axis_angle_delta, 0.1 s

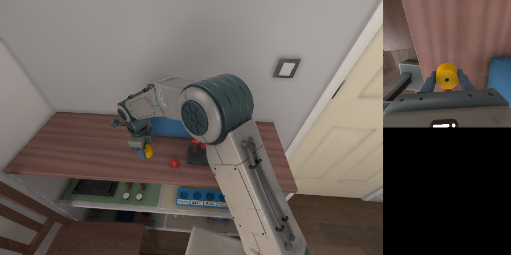R 360 482 910, 1 0 -100, 98 20 0, 51. Base. Head 17 46. Camera 1 175 1493, 67 21 -72, 30 -96 0

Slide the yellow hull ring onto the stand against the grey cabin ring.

position: 0.1 -0.4 0.5; rotation: 0.95 0.30 0.00 1.0; gripper: 4.9
base: 0.0 0.0 0.0
